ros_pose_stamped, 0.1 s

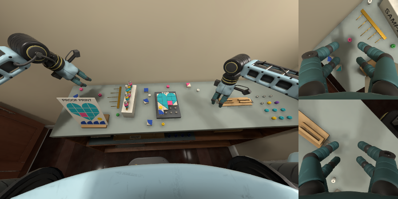R 415 -411 89, -19 -16 -97, -65 76 0, 36, tips 19 -26 131, 19 26 131, -19 26 131, -19 -26 131. L 516 313 195, 35 -11 -93, -64 -75 -15, 35, tips 19 26 131, 19 -26 131, -19 -26 131, -19 26 131. Base. Head -3 56. Camera 124 -4 572, 55 -3 -83, -5 -100 0
right_pose: {position: {x: 0.4155, y: -0.4107, z: 0.0894}, orientation: {x: 0.343, y: -0.931, z: 0.041, w: 0.115}}
right_gripper: {position: 0.0362}
right_thumb: {thumb_x: 0.0186, thumb_y: -0.0259, thumb_z: 0.1310}
right_index: {index_x: 0.0186, index_y: 0.0265, index_z: 0.1307}
right_middle: {middle_x: -0.0186, middle_y: 0.0260, middle_z: 0.1311}
right_ring: {ring_x: -0.0186, ring_y: -0.0259, ring_z: 0.1309}
left_pose: {position: {x: 0.5162, y: 0.3127, z: 0.1953}, orientation: {x: -0.916, y: 0.354, z: -0.187, w: 0.012}}
left_gripper: {position: 0.0354}
left_thumb: {thumb_x: 0.0186, thumb_y: 0.0260, thumb_z: 0.1312}
left_index: {index_x: 0.0186, index_y: -0.0257, index_z: 0.1311}
left_middle: {middle_x: -0.0186, middle_y: -0.0258, middle_z: 0.1311}
left_ring: {ring_x: -0.0186, ring_y: 0.0261, ring_z: 0.1312}
base: {forward: 0.0000, left: 0.0000, turn_left: 0.000}
head: {pan: -0.050, tilt: 0.980}

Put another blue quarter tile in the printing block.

right_pose: {position: {x: 0.4155, y: -0.4106, z: 0.0895}, orientation: {x: 0.343, y: -0.931, z: 0.042, w: 0.116}}
right_index: {index_x: 0.0186, index_y: 0.0265, index_z: 0.1306}
right_middle: {middle_x: -0.0186, middle_y: 0.0257, middle_z: 0.1310}
right_ring: {ring_x: -0.0186, ring_y: -0.0260, ring_z: 0.1310}
left_pose: {position: {x: 0.5346, y: 0.3882, z: 0.1487}, orientation: {x: -0.890, y: 0.413, z: -0.195, w: 0.018}}
left_gripper: {position: 0.0355}
left_index: {index_x: 0.0186, index_y: -0.0258, index_z: 0.1310}
left_middle: {middle_x: -0.0186, middle_y: -0.0257, middle_z: 0.1312}
left_ring: {ring_x: -0.0186, ring_y: 0.0257, ring_z: 0.1313}
